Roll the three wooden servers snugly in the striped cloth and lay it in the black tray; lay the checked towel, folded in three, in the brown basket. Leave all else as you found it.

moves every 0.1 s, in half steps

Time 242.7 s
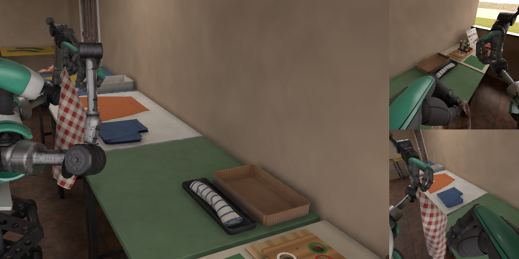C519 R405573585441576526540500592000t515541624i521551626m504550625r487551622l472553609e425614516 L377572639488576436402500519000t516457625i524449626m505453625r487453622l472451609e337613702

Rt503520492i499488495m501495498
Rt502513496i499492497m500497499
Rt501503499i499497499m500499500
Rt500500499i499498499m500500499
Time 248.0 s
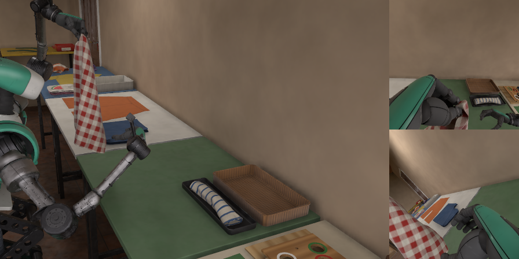C519 R438627600423523559560496580055t515512625i521581626m504581625r488581622l472584609e406661504 L390540649545568443421500438000t516457625i525449626m505454625r487453622l472451609e326582695

R519580542514508520500 L520466515496468498500
R516578544514510520500 L520464515496468498500
R514578545512510521500e474542529 L520466515496468498500
R512576547511508520500 L520466515496470498500
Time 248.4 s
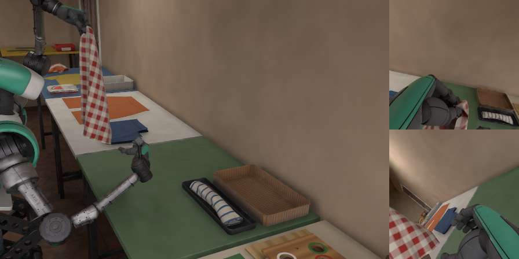C519 R442643609425505566566497576055t515512625i521581626m504581625r488581622l472584609e400671510 L395533653558566452437499422000t516457625i525449626m505455624r487453622l472451609e327575690

R513572544512508518500 L520466515496470498500
R509560536510508515500 L520470515496472498500
R506544526506506511500 L517474512497476500500
R503522513 L509484505499486498500
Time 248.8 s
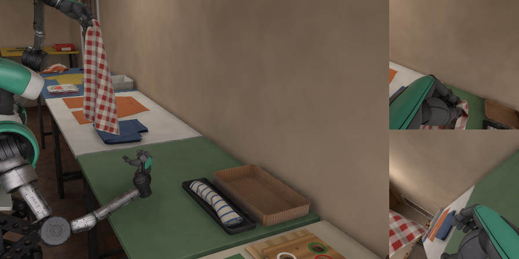C519 R444655617428492569569500572055t515512625i521581626m504581625r488581622l472584609e396678517 L400526657566565462453497412000t516457625i525449626m505455624r487453622l472451609e328569683

R501506504501502502500 L501494502499494498500
hold
L498500501
hold
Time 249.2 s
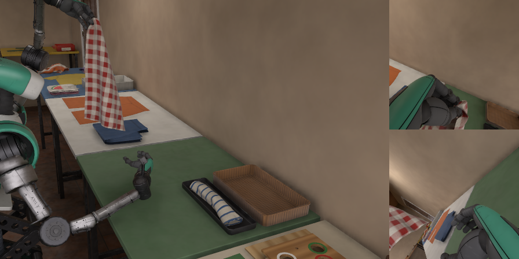C519 R444656618429491569570500572055t515512625i521581626m504581625r488581622l472584609e396679517 L400526657568564464456496410000t516457625i525449626m505455624r487453622l472451609e328569682

hold
hold
hold
hold
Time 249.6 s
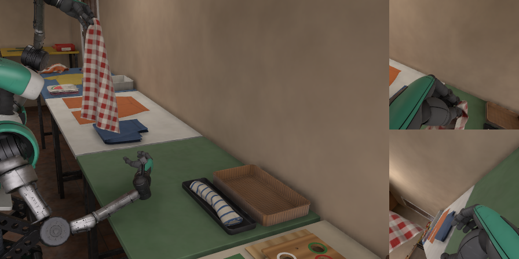C519 R445656617429491569570500572055t515512625i521581626m504581625r488581622l472584609e396679517 L400526657568564464456496410000t516457625i525449626m505455624r487453622l472451609e328569682

hold
hold
hold
hold
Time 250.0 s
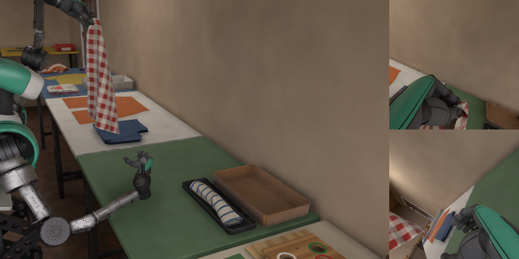C519 R445656617429491569570500572055t515512625i521581626m504581625r488581622l472584609e396679517 L400526657568564464456496410000t516457625i525449626m505455624r487453622l472451609e328569682

hold
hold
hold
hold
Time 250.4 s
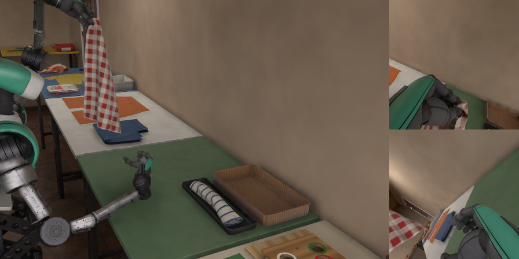C519 R445656617429491569570500572055t515512625i521581626m504581625r488581622l472584609e396679517 L400526657568564464456496410000t516457625i525449626m505455624r487453622l472451609e328569682

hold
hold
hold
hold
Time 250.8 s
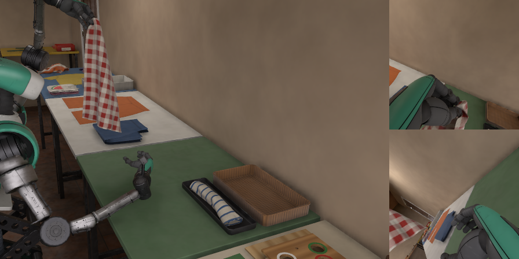C519 R445656617429491569570500572055t515512625i521581626m504581625r488581622l472584609e396679517 L400526657568564464456496410000t516457625i525449626m505455624r487453622l472451609e328569682

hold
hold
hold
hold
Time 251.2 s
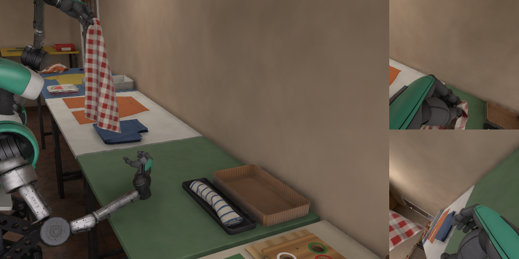C519 R445656617429491569570500572055t515512625i521581626m504581625r488581622l472584609e396679517 L400526657568564464456496410000t516457625i525449626m505455624r487453622l472451609e328569682

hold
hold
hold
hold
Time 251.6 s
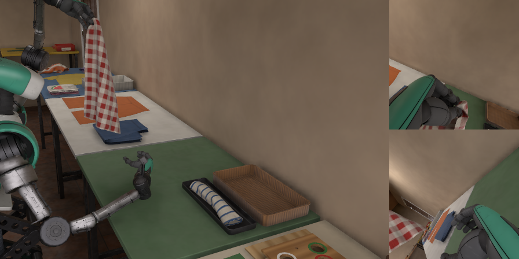C519 R445656617429491569570500572055t515512625i521581626m504581625r488581622l472584609e396679517 L400526657568564464456496410000t516457625i525449626m505455624r487453622l472451609e328569682

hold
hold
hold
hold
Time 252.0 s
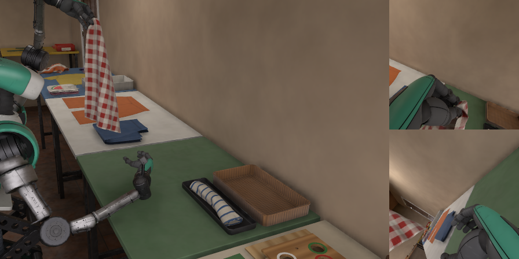C519 R445656617429491569570500572055t515512625i521581626m504581625r488581622l472584609e396679517 L400526657568564464456496410000t516457625i525449626m505455624r487453622l472451609e328569682

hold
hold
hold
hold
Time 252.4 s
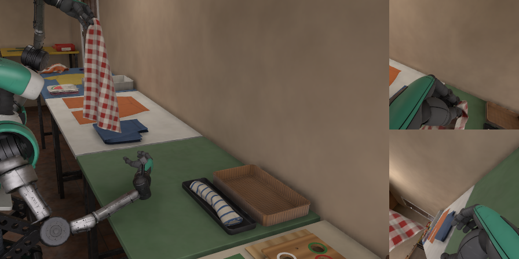C519 R445656617429491569570500572055t515512625i521581626m504581625r488581622l472584609e396679517 L400526657568564464456496410000t516457625i525449626m505455624r487453622l472451609e328569682

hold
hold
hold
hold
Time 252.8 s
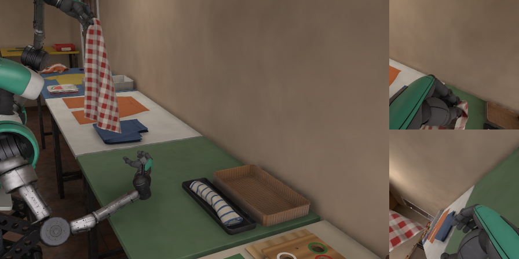C519 R445656617429491569570500572055t515512625i521581626m504581625r488581622l472584609e396679517 L400526657568564464456496410000t516457625i525449626m505455624r487453622l472451609e328569682

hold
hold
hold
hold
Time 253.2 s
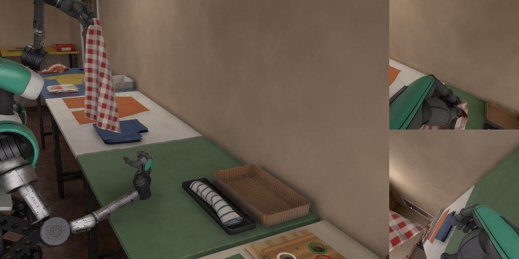C519 R445656617429491569570500572055t515512625i521581626m504581625r488581622l472584609e396679517 L400526657568564464456496410000t516457625i525449626m505455624r487453622l472451609e328569682

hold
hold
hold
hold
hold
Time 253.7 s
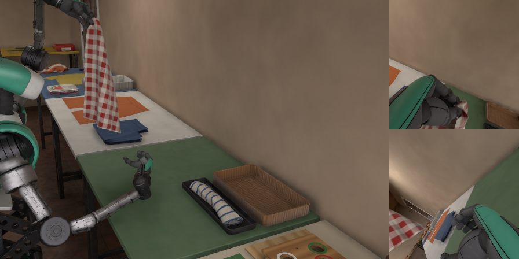C519 R445656617429491569570500572055t515512625i521581626m504581625r488581622l472584609e396679517 L400526657568564464456496410000t516457625i525449626m505455624r487453622l472451609e328569682

R490496519500502500500
R479494538501508502500
R468490555501512502500
R464490563501514502500
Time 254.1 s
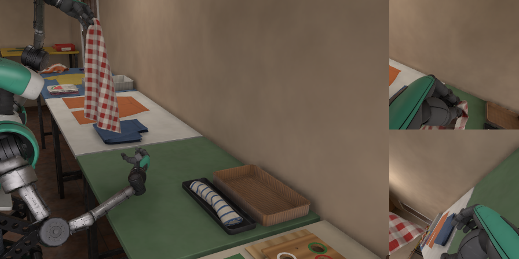C519 R440655626433491573574500568055t515512625i521581626m504581625r488581622l472584609e394680519 L400526657568564464456496410000t516457625i525449626m505455624r487453622l472451609e328569682

R461490569501514502500
R462490567501514502500
R462488567501514502500e499504514
R462490565501514502500e504502515
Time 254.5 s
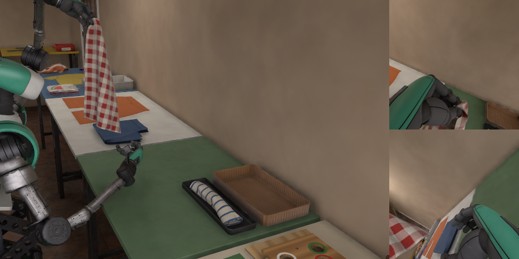C519 R434653639439489579579500561055t515512625i521581626m504581625r488581622l472584609e393682523 L400526657568564464456496410000t516457625i525449626m505455624r487453622l472451609e328569682

R468492552501512502500e503502513
R478494536501508502500e503502510
R490494519e502498506
Re501498502
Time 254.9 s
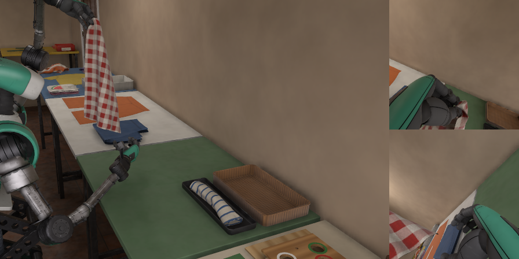C519 R429652648444488582583500556055t515512625i521581626m504581625r488581622l472584609e393682525 L400526657568564464456496410000t516457625i525449626m505455624r487453622l472451609e328569682

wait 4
R500500500
hold
hold
hold
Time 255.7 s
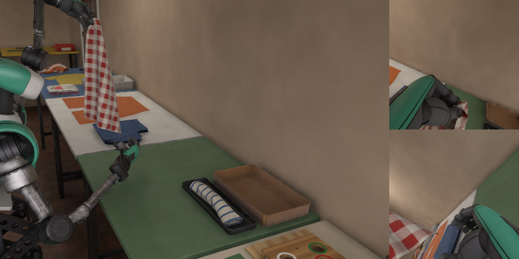C519 R429652647444488582583500556055t515512625i521581626m504581625r488581622l472584609e393682525 L400526657568564464456496410000t516457625i525449626m505455624r487453622l472451609e328569682

R492490512504502502500
R483478524505502503500
R482468525507502505500
R487462516508502506500
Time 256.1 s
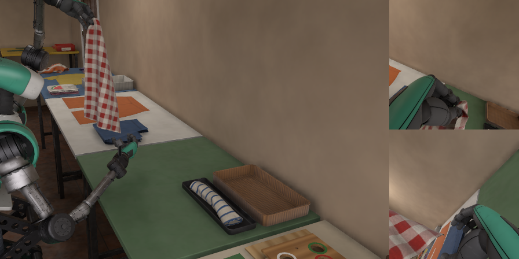C519 R427648651446484582583500555055t515512625i521581626m504581625r488581622l472584609e394682528 L400526657568564464456496410000t516457625i525449626m505455624r487453622l472451609e328569682

R492460509509502505500
R494464505509502505500
R495476504505500503500
hold
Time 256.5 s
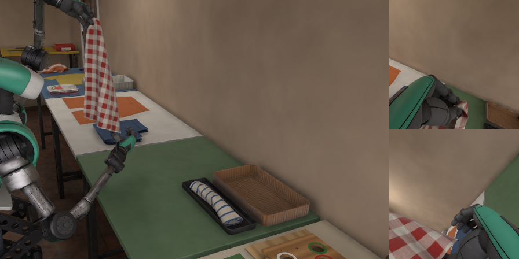C519 R425641653447478582584500554055t515512625i521581626m504581625r488581622l472584609e395682530 L400526657568564464456496410000t516457625i525449626m505455624r487453622l472451609e328569682

hold
hold
Rt500505500i500495500m500495500r500495500l500495500
hold
Rt500505500i500495500m500495500r500495500l500495500
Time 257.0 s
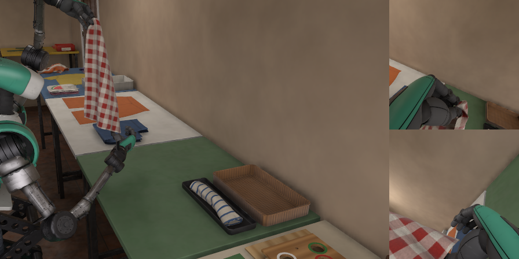C519 R425641653447478582584500554048t515515625i521578626m504578625r488578622l472580609e395682530 L400526657568564464456496410000t516457625i525449626m505455624r487453622l472451609e328569682

Rt500504500i500495500m500495500r500495500l500495500
Rt500504500i500494500m500495500r500495500l500495500
Rt500504500i500494500m500495500r500495500l500495500
Rt500505500i500494500m500495500r500495500l500495500
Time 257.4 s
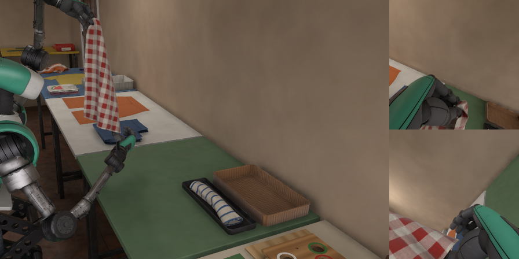C519 R425641653447478582584500554039t515519625i521572626m504573625r488573622l472575609e395682530 L400526657568564464456496410000t516457625i525449626m505455624r487453622l472451609e328569682

Rt500505500i500494500m500495500r500495500l500495500
Rt500505500i500494500m500495500r500495500l500495500
Rt500505500i500494500m500495500r500495500l500495500
Rt499506500i500494500m500495500r500495500l500495500
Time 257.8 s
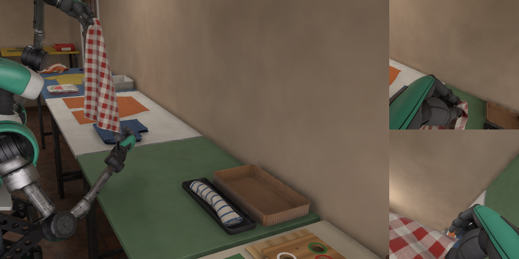C519 R425641653447478582584500554025t516525625i521564626m504566625r488566622l472568609e395682530 L400526657568564464456496410000t516457625i525449626m505455624r487453622l472451609e328569682

Rt499506500i500494500m500495500r500495500l500495500
Rt500506500i500494500m500495500r500495500l500495500
Rt500506500i500494500m500495500r500494500l500495500
Rt500506500i500494500m500495500r500494500l501495500
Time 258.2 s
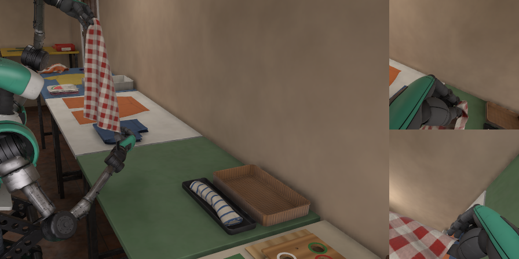C519 R425641653447478582584500554011t515533625i521557626m504560625r488560622l472562609e395682530 L400526657568564464456496410000t516457625i525449626m505455624r487453622l472451609e328569682

Rt500506500i500493500m500495500r500494500l501495500
Rt500506500i500493499m500495500r500494500l500495500
Rt500506500i500493499m500495500r500494500l500495500
Rt500507500m500495500r500494500l500495500
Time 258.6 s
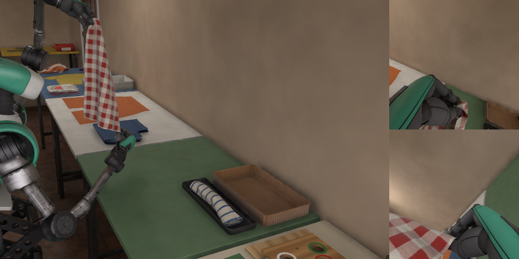C519 R425641653447478582584500554000t515538626i521551626m504554626r488552622l472556609e395682530 L400526657568564464456496410000t516457625i525449626m505455624r487453622l472451609e328569682

Rt500509499m500495500r500495500l500495500
Rt501504499i500499500m500494500l500495500
Rt502514495i499493498m500497498
Rt503526491i498486495m501493496
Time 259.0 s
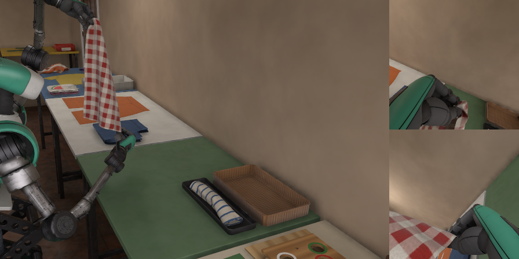C519 R425641653447478582584500554000t515539626i522551626m504550626r487547622l472550609e395682530 L400526657568564464456496410000t516457625i525449626m505455624r487453622l472451609e328569682

Rt504534486i498482492m501492495
hold
hold
hold
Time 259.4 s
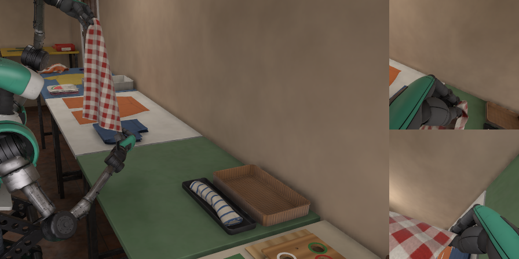C519 R425641653447478582584500554000t514541626i520553626m504551626r488547622l472549609e395682530 L400526657568564464456496410000t516457625i525449626m505455624r487453622l472451609e328569682

hold
hold
hold
hold
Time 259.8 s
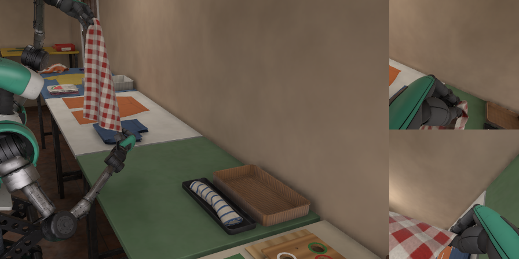C519 R425641653447478582584500554000t514541626i520553626m504551626r488547622l472549609e395682530 L400526657568564464456496410000t516457625i525449626m505455624r487453622l472451609e328569682

R505498475495500494500 L491508508501506502500
R512498449489498486500 L481520518503514503500
R519498425483496480500 L472530528504522505500
R521496413481496474500 L465536534504526507500
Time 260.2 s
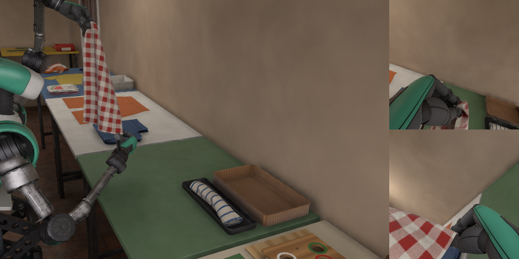C519 R428641641444491582583496556000t514541626i520553626m504551626r488547622l472549609e397679521 L396530661562566458446497416000t516457625i525449626m505455624r487453622l472451609e326573687

R522494407480496472500 L464540535504528507500e462536545
R521490405479494471500t504531487 L465544534504528507500e455538542
R519486407477494472500 L467548532502528506500e462544542
R518482408478494474500 L470552533504528507500
